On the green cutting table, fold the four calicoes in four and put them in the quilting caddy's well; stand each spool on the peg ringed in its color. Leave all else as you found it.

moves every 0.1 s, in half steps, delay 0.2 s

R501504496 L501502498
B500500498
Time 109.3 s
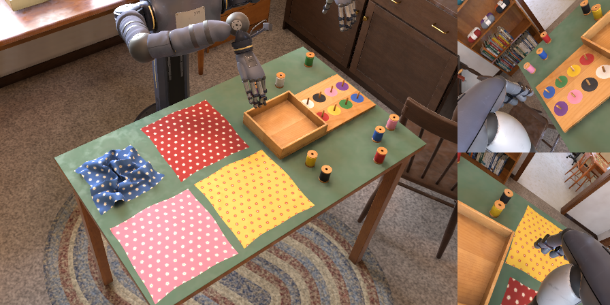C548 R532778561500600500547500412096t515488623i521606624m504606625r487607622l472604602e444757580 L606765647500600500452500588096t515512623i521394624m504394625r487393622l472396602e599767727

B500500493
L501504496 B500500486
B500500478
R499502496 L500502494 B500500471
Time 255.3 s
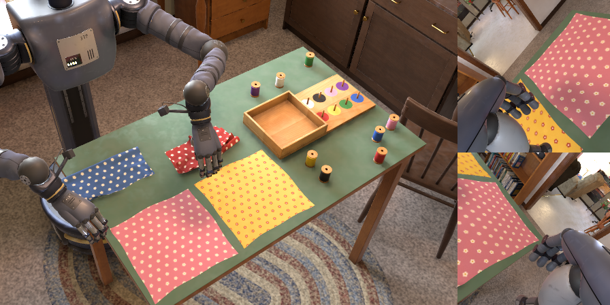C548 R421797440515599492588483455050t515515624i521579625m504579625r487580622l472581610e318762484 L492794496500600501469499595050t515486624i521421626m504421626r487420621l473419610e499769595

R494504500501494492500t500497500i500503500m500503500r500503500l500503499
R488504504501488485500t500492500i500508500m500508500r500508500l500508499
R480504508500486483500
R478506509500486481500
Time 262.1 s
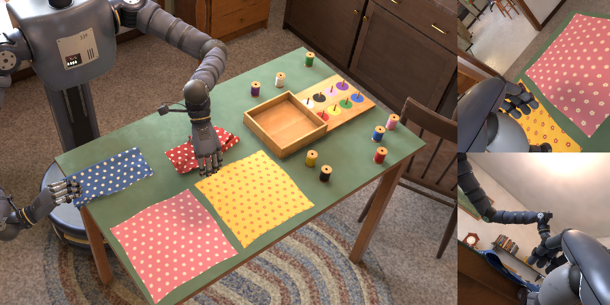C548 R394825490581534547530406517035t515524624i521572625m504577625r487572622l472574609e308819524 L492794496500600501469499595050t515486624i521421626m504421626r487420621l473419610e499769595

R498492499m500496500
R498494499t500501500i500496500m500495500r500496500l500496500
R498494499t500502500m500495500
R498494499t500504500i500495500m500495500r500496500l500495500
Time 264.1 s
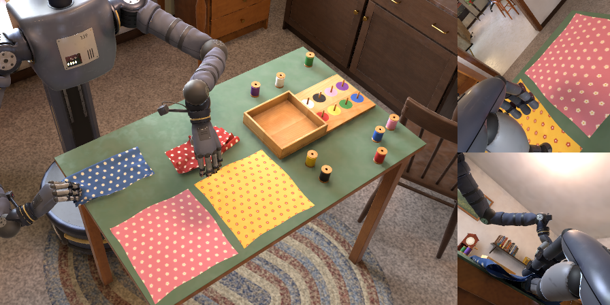C548 R395822491581534547530406517000t514538626i522551626m504551627r487547622l472549610e307819524 L491794496500600501469499595050t515486624i521421626m504421626r487420621l473419610e499769595

hold
Rt504534483
hold
hold
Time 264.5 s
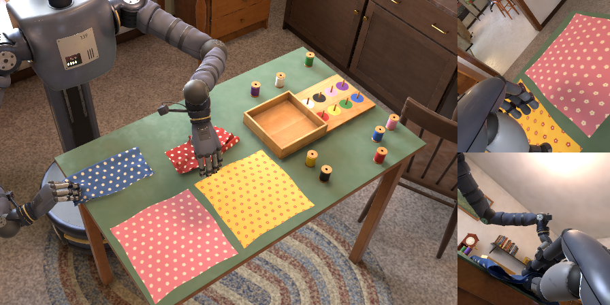C548 R395822491581534547530406517000t514540625i522551626m504552626r487546622l472549610e307819524 L491794496500600501469499595050t515486624i521421626m504421626r487420621l473419610e499769595

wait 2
R501496503494498506500 L501502503500504500500
R505492504488498515500 L501502504500510500500
R507486504487500519500 L502500507500512500500
R509484505489500520500 L503500510500512500500
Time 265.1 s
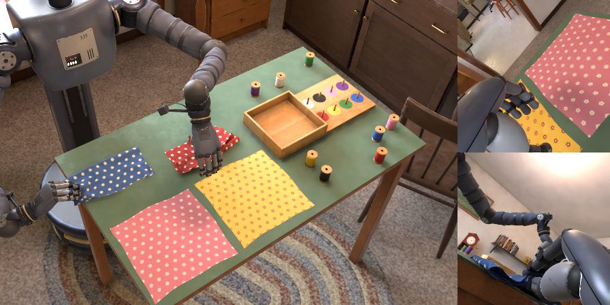C548 R395821491580536547531407519000t514540625i521551626m504552626r487546622l472549610e307818524 L492794496500600501470499595050t515486624i521421626m504421626r487420621l473419610e499769595

R508482507490500518500 L504500512500512500500
R512480508488500517500e477472480 L504502512500512500500
R516478510487500519500 L504502514500512500500
R518474510487498519500 L505500516500512500500
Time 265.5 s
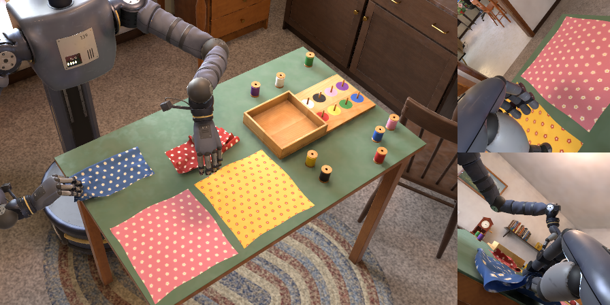C548 R397818492574551543544414527000t514541625i521552626m504552626r487546622l472549610e302814521 L492794498500600501479499598050t515486624i521421626m504421626r487420621l473419610e500769597

R519474513489498520500 L504500518500512500500
R521476513489500520500 L506500519500512500500
R522478516488500517500 L506500519500512500500
R524478517488500517500 L506500521500512500500
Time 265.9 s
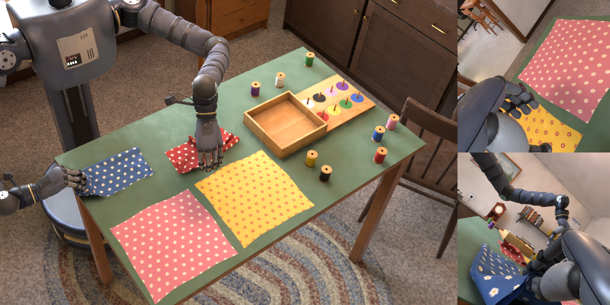C548 R400813494565565539555424535000t514541625i521552626m504552626r487546622l472549610e299808516 L493793501500600501487499599050t515486624i521421626m504421626r487420621l473419610e501770601

R526480517487500519500 L504500520499512502500
R526482517489500520500 L506500521499510502500
R526484517490500518500 L506502521500510500500
R528484518488500517500 L506502521500512500500
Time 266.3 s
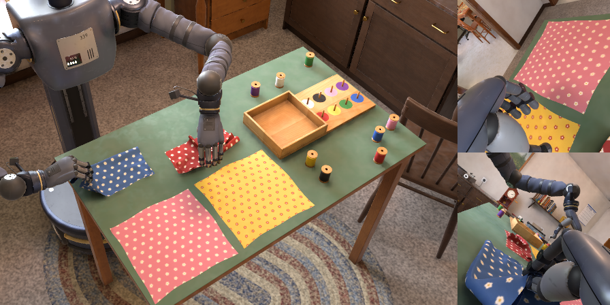C548 R405809497556577532565436541000t514541625i521552626m504552626r487546622l472549610e300803510 L494793505500600500496500600050t515486624i521421626m504421626r487420621l473419610e503770605

R529486520487498519500 L506502521500512500500
R529488520487498519500 L506500521500512500500
R531490521488500517500 L506500521500512500500
R531492521488500517500 L504500520500512500500
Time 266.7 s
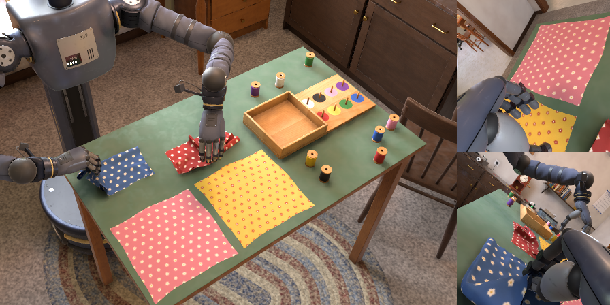C548 R409806500546585526571447546000t514541625i521552626m504552626r487546622l472549610e304799504 L495793509500600500504500600050t515486624i521421626m504421626r487420621l473419610e504771609

R531496519489500520500 L503502522500512500500
R531496521489500520500 L503502522500512500500
R531498521487498519500 L504502520502512501500
R531500521488498517500 L504502520502512501500
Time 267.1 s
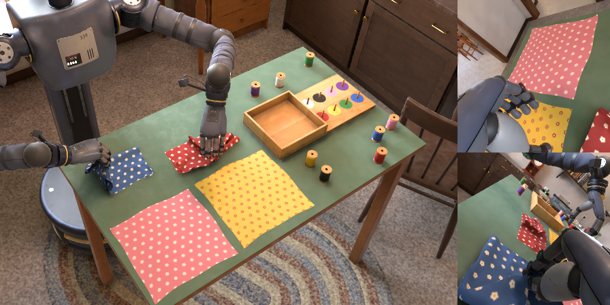C548 R416804505532593518578464551000t514541625i521552626m504552626r487546622l472549610e312796498 L496793514500600500513500599050t515486624i521421626m504421626r487420621l473419610e505771613

R531504519488500517500 L504502520500512500500
R531506521487500519500 L501502522500512500500
R531506521487500519500 L501502522500510500500
R529508520487500519500 L503502522500510500500
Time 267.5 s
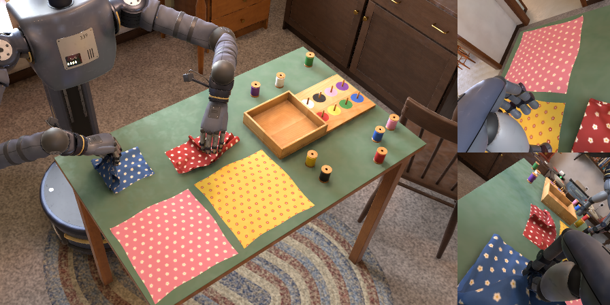C548 R422804509518598509582479554000t514541625i521552626m504552626r487546622l472549610e323794494 L497793518500600500522500597050t515486624i521421626m504421626r487420621l473419610e506771616

R530510519489498520500 L501504522500512500500
R530512519490498518500 L501504522500512500500
R530514519488500517500 L501502522499512502500
R528516518487500519500 L501502522500512500500
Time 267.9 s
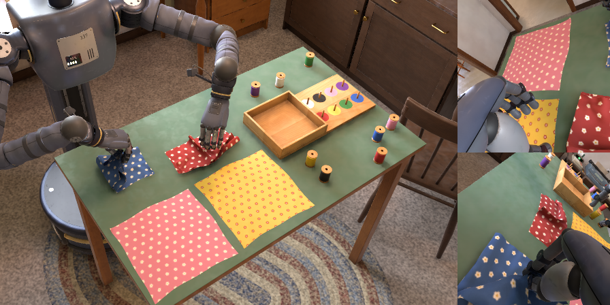C548 R428806513504600501583497556000t514541625i521552626m504552626r487546622l472549610e336791491 L497793523500600500530500595050t515486624i521421626m504421626r487420621l473419610e506771620

R525518519487498519500 L499504521500512500500
R526520517487498519500 L499504521500512500500
R524522517488500517500 L499504521502512501500
R522522516488500517500 L499504521502512501500
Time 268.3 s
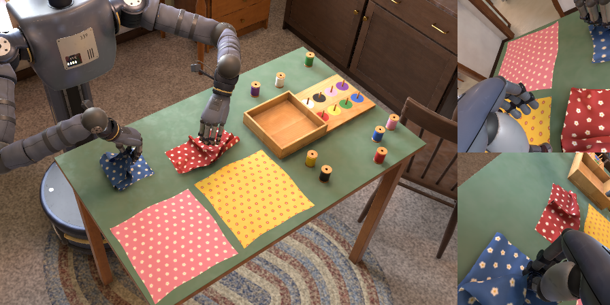C548 R433808516492599493582511556000t514541625i521552626m504552626r487546622l472549610e349788490 L497793527500600500538500593050t515486624i521421626m504421626r487420621l473419610e506772623

R521524513487498519500 L498504518500510500500
R521524513487498519500 L499502516500508500500
R517524512490500518500 L499502516
R514522509491500514500 L497504514
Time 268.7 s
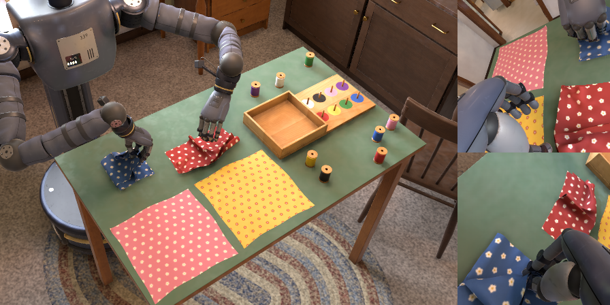C548 R437813519479596484579527555000t514542625i521552626m504552626r487546622l472549610e360786492 L497793531500600500546500589050t515486624i521421626m504421626r487420621l473419610e507772626

R511520506 L496504511
R509516505497500501500 L497504508
R505514504 L498502506
R503512503 L498502506
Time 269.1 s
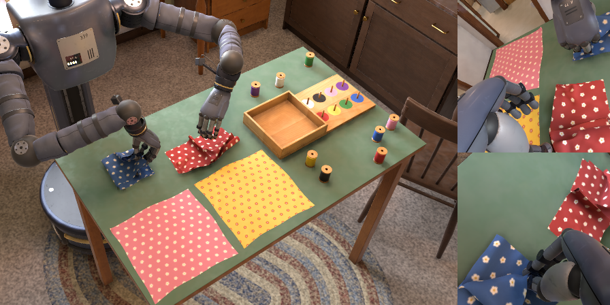C548 R441817521468592476575540553000t514542625i521552626m504552626r487546622l472549610e368784495 L497794535500600500548500588050t515486624i521421626m504421626r487420621l473419610e507772629

hold
hold
hold
hold
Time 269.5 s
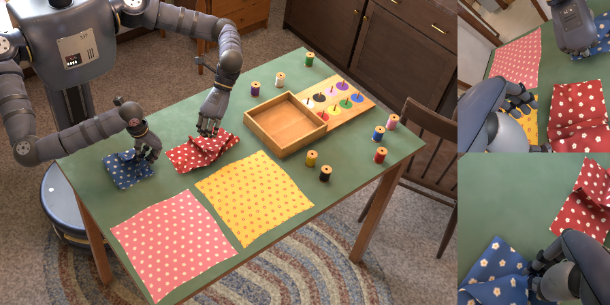C548 R442819522467591476575540552000t514542625i521552626m504552626r487546622l472549610e368785495 L496794536500600500548500588050t515486624i521421626m504421626r487420621l473419610e507772630

hold
L499500504
hold
hold
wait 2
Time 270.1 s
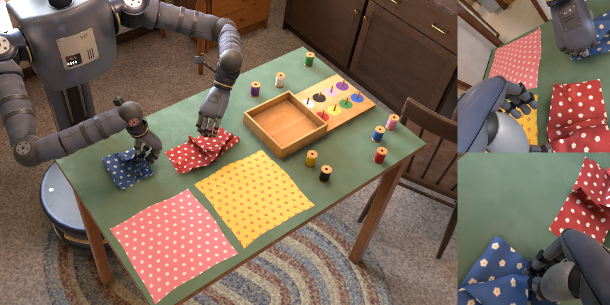C548 R442819522468592476575540552000t514542625i521552626m504552626r487546622l472549610e368785495 L496794536500600500548500588050t515486624i521421626m504421626r487420621l473419610e507772630

Rt504525488i499485493m501494496r500504500l499503500
Rt503506496i500499498m500504498r499514502l499509500
Rt501489500i498506499m500509499r500516501l499515500
Rt501484501i496510499m500511500r500515499l500516500
Rt501482501i498515499m500512500r501509498l501510500
Rt500491500i500510500m500507500l501506500
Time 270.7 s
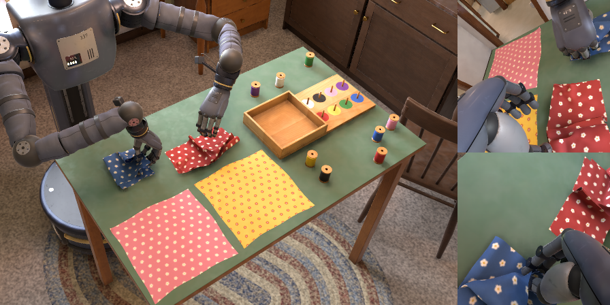C548 R442819522468592476575540552000t514542623i522554625m504556624r486558623l471558610e368785495 L496794536500600500548500588050t515486624i521421626m504421626r487420621l473419610e507772630

Rt500498500m500503500
Rm500500501
hold
Rt500501500i500499500
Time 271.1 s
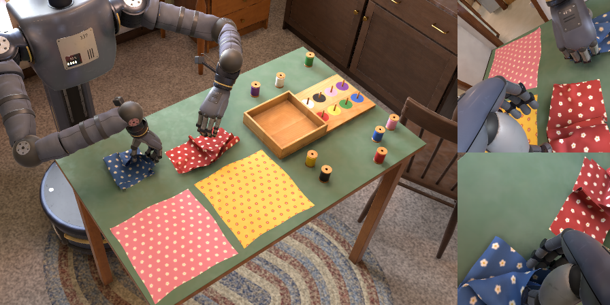C548 R442819522468592476575540552026t515526624i521567625m504567625r487567621l472569610e368785495 L496794536500600500548500588050t515486624i521421626m504421626r487420621l473419610e507772630

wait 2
R501500503
R503498503503500499500
R507496504504500495500
R510496508504500493500
R512494508507500492500
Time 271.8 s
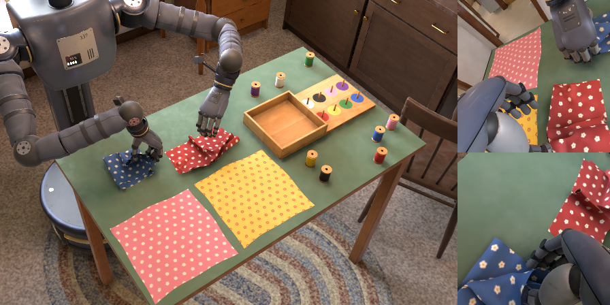C548 R442819522468592477575539553024t515527624i521566625m504567626r487567621l472569610e368785495 L496794536500600500548500588050t515486624i521421626m504421626r487420621l473419610e507772630

R515490512508500490500
R515486512508500488500
R513484511508500488500
R510480508508500488500
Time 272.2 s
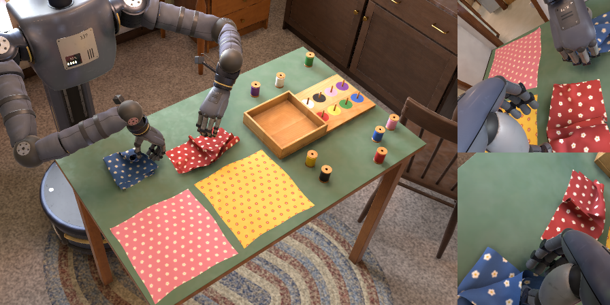C548 R446817525475595482578531555024t515527624i521566625m504567626r487567621l472569610e368786496 L496794536500600500548500588050t515486624i521421626m504421626r487420621l473419610e507772630

R509476505508500488500t500502500i500499501m500497500r500498500l500497500
R506476502508498490500t500505500i500497501m500494500r500496500l500494500
R499480497508496490500i500496500
R488478485508496490500t500504500i500495500r500496500
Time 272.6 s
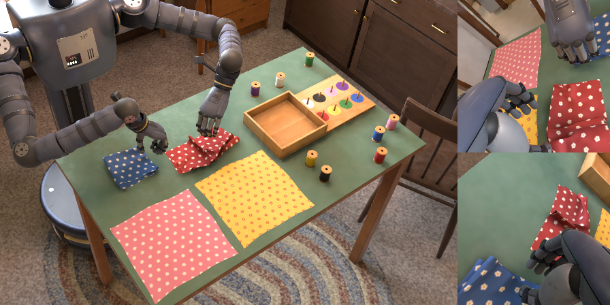C548 R448812526483598488580521556022t515528624i521566626m504565626r487566621l472568610e368787496 L496794536500600500548500588050t515486624i521421626m504421626r487420621l473419610e507772630

R477474473507496492500t500505499i500495499m500498499
R470474464507496492500t500501500i500498500m500499500r500499500
R469480462507496492500r500499500
R469484460507496492500e455492483
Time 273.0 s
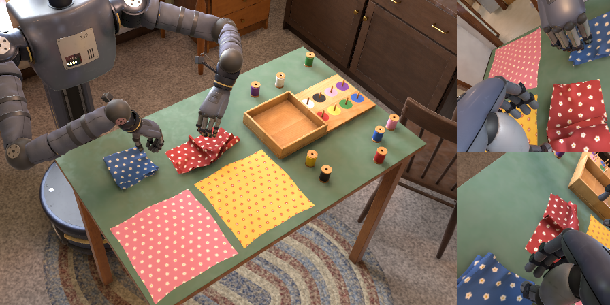C548 R446807524489599492579514559012t515533624i521561626m504561625r487562621l472563610e363787494 L496794536500600500548500588050t515486624i521421626m504421626r487420621l473419610e507772630

R468486457507496492500 Le502492501
R468488457507496492500
R466492459507496492500
R466494459507496492500
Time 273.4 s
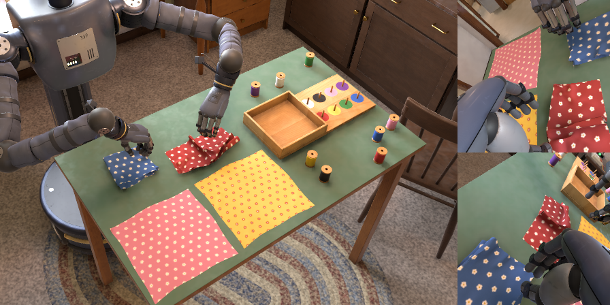C548 R439802514497600497578504562012t515533624i521560626m504560626r487561621l472563610e353786490 L496793536500600500548500588050t515486624i521421626m504421626r487420621l473419610e507772630

R468494457507496492500
R474496466507496492500
R481498475507496492500
R490500486
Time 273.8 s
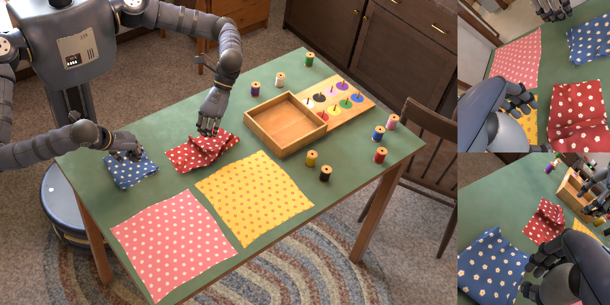C548 R432801505503600503576496565012t515533624i521560626m504560626r487561621l472563610e344787489 L496794536500600500548500588050t515486624i521421626m504421626r487420621l473419610e507771631

R495502496503500499500
R500502500
hold
Lt500496500i500503500m500503500r500502500l500501500
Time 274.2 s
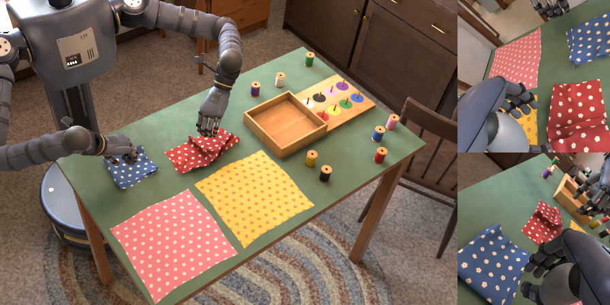C548 R430800503506600506575491566012t515533624i521560626m504560626r487561621l472563610e340788489 L496794536500600500548500588050t515486624i521421626m504421626r487420621l473419610e507771631

R498502495500512500500 L494502498500504500500t501493500m500502500r500504500l500504500
R494500485499526502500 L487500495500508500500t500498500i500502500m500502500r500501500l500500499
R490498473499532502500 L477500494500510500500t500494499i500504499m500503499r500503500l500503500
R490496463499534502500 L469500492500510500500t501485497i500509498m500506498
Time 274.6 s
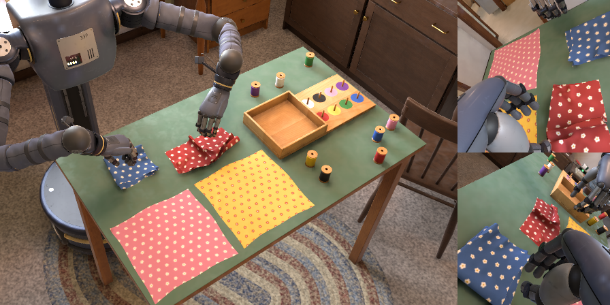C548 R430800502506600505579492561012t515533624i521560626m504560626r487561621l472563610e340788489 L495794536500600500550500587043t515481624i521423626m504423626r487423621l473421610e507771630

R486496453499536502500 L460500488500510500500t500498500i500502500m500501500l500502500
R485494444499536502500 L455498484501510498500t500505501i500498501
R483494439501536504500 L447498482501510498500m500498501
R483494437501536504500 L439498479500510500500
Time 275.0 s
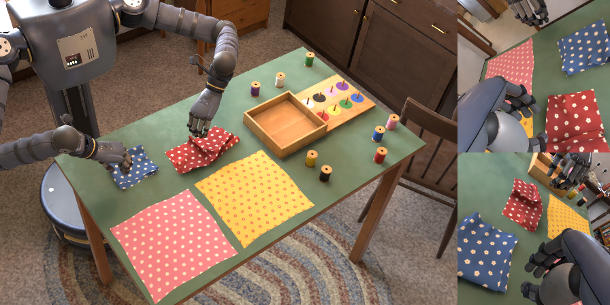C548 R428799495506600504590493542012t515533624i521560626m504560626r487561621l472563610e334787489 L489793534500600500555500583029t516472623i521429624m504427624r487425621l473423609e507772627

R485494438499534502500 L437500480500510500500
R485494438497534501500 L435502480500510500500
R485496438499536502500 L435502480500508500500
R485496438499536502500 L435504480500508500500
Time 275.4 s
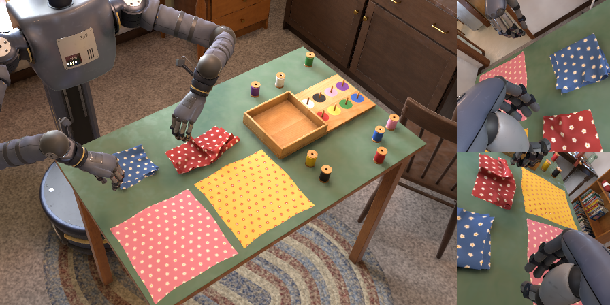C548 R425797482504600503598495517012t515533624i521560626m504560626r487561621l472563610e329784488 L477793530501600501561499579040t515480624i521426626m504425625r487425621l472423609e506773620

R487498439499534504500 L436506478500510500500e491498459
R488498437499534504500 L438506479500510500500
R490498437499536502500 L438508479500510500500
R490498437499536502500 L437512480500510500500
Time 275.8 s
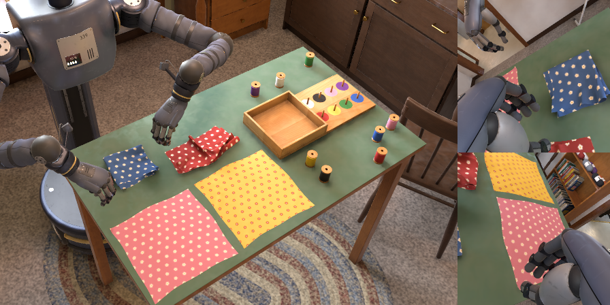C548 R422796467502600501599498488012t515533624i521560626m504560626r487561621l472563610e327782487 L462793525501600501567498574040t515481624i521425626m504425625r487425621l472423609e504774611

R492502438499534504500 L437514480500510500500
R494502439497534503500 L437514480500510500500
R496504444497528501500 L439518479500510500500
R498504451499518502500 L439522479500510500500
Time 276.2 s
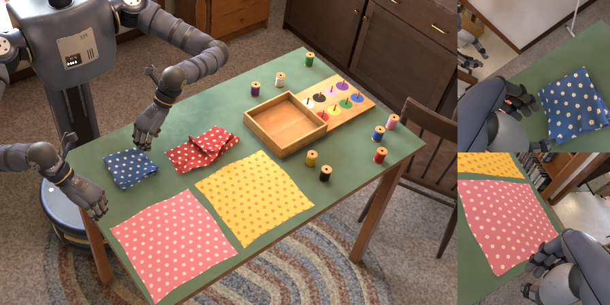C548 R420796453501600501593500463012t515533624i521560626m504560626r487561621l472563610e328780486 L448795521502600501572498569040t515481624i521425626m504425625r487425621l472423609e500775602

R500504464499508502500 L441526480500510500500
R500504475 L443530481500508500500
R499506485 L445536481500508500500
L449542482500510500500
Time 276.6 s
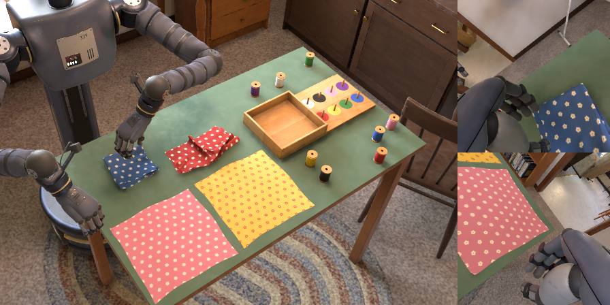C548 R420796444500600500588500452012t515533624i521560626m504560626r487561621l472563610e331778486 L436800516502600502577497563040t515481624i521425626m504425625r487425621l472423609e495778593

L455548484500510500500
L462554487500510500500
L472554490500508500500
L481552494498506499500
